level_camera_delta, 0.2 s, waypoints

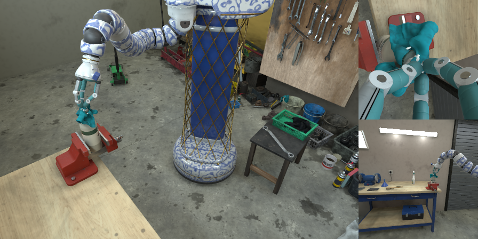R -360 497 762, -22 87 -45, -97 -25 0, 5, tips 0 -3 148, 11 8 148, -10 10 147. Camera 779, 0 60 80, 100 0 0

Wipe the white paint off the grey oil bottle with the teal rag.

R491500500500500501531t500530479i467479471m531477473
